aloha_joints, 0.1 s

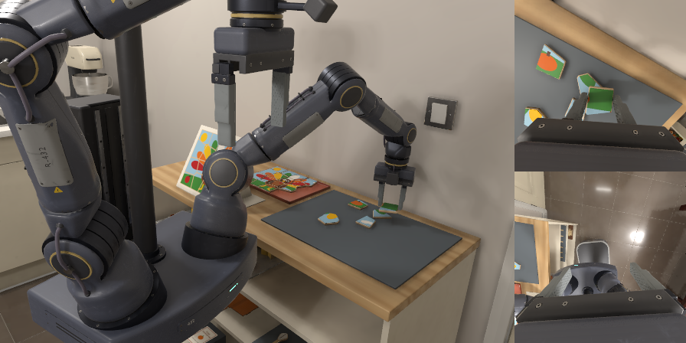R joints -24 11 17 67 -20 115 34, 354 -129 454, 0 0 -100, 0 -100 0, 110. L joints 22 41 -53 74 26 61 26, 356 628 59, 0 0 -100, 99 13 0, 48. Torso joints 535. Base. Camera 644 -570 587, -51 79 -35, 84 55 2
[0.392, 0.720, -0.920, 1.290, 0.451, 1.058, 0.456, 0.44, -0.425, 0.191, 0.288, 1.168, -0.349, 2.004, 0.601, 1.00, 0.535, 0.000, 0.000, 0.000]

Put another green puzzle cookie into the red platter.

[0.366, 0.667, -1.008, 1.418, 0.494, 1.017, 0.665, 0.40, -0.424, 0.191, 0.288, 1.168, -0.349, 2.003, 0.601, 1.00, 0.535, 0.000, 0.000, 0.000]
